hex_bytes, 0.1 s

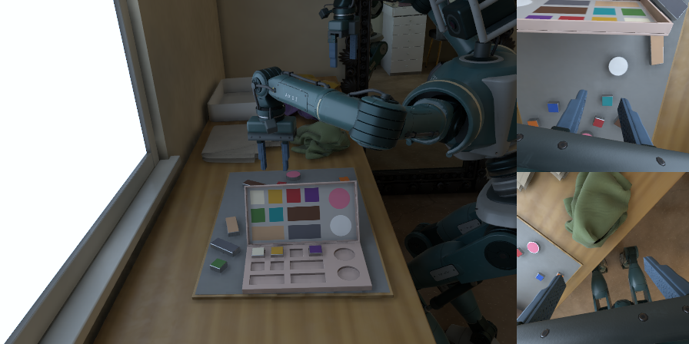R 244 293 1328, 0 100 0, 64 0 77, 110. L 4 454 940, 0 100 -1, -97 0 25, 44. Base. Camera 605, -4 45 89, 100 8 0

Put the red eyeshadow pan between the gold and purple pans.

80080080080080080000071282C88C80480383598C800800800
